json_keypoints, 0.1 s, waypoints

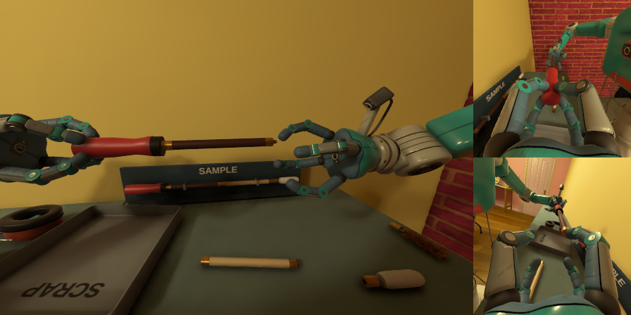R 388 -130 1032, 1 100 -3, 88 -2 -47, 60, tips 0 -37 123, 36 0 123, 0 36 123, -36 0 123. L 408 157 1056, 0 -100 1, -71 1 70, 21, tips 0 14 121, 15 0 121, 0 -20 122, -18 0 122. Base. Camera 169 -14 1093, 96 -14 -24, -15 -99 0
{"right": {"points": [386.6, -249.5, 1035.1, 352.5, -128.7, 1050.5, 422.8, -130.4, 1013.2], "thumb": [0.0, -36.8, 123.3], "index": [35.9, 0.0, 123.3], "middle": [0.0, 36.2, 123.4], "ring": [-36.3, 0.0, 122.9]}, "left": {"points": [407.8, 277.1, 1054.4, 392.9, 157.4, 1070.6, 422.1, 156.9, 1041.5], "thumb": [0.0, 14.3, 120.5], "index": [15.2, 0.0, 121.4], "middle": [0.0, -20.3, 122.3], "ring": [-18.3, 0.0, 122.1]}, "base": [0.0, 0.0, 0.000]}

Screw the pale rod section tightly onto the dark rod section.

{"right": {"points": [375.5, -231.7, 1018.5, 342.2, -110.7, 1034.4, 411.2, -112.8, 994.3], "thumb": [0.0, -37.0, 123.3], "index": [36.3, 0.0, 123.2], "middle": [0.0, 36.6, 123.7], "ring": [-37.5, 0.0, 122.9]}, "left": {"points": [408.0, 307.7, 1054.9, 406.1, 187.9, 1069.9, 408.8, 187.5, 1043.4], "thumb": [-2.0, -3.7, 108.7], "index": [-17.8, -9.0, 95.4], "middle": [-7.0, 23.7, 82.3], "ring": [24.5, -6.0, 78.3]}}
